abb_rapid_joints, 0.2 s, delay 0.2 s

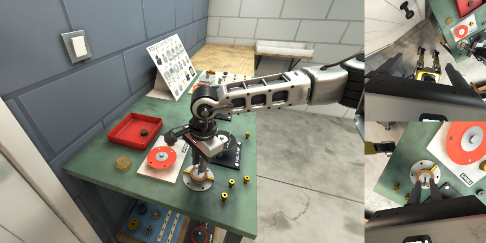R joints 97 54 -109 114 -92 76 -39, 398 -222 63, 0 0 -100, 99 16 0, 22. L joints 156 22 -124 77 -33 104 -136, 380 136 457, 0 0 -100, 0 -100 0, 110. Torso joints 431. Base. Head -25 36. Camera 119 -37 460, 73 -34 -59, -42 -91 0
T_ROB_R: MoveAbsJ [97.2,54.3,-109.3,114.4,-91.9,76.0,-39.5], vmax, fine, tool0;
T_ROB_R: g_MoveTo 22.3;
T_ROB_L: MoveAbsJ [156.5,21.8,-124.2,77.2,-32.5,104.1,-136.5], vmax, fine, tool0;
T_ROB_L: g_MoveTo 110.0;
Set_torso [430.9];
Set_base [0.0,0.0,0.0];
Set_head [-25.0,36.0];

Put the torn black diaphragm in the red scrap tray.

T_ROB_R: MoveAbsJ [102.8,57.2,-107.0,112.6,-86.1,81.7,-37.8], vmax, fine, tool0;
T_ROB_L: MoveAbsJ [156.5,21.7,-124.2,77.1,-32.5,104.1,-136.5], vmax, fine, tool0;
Set_base [-0.1,0.0,0.0];
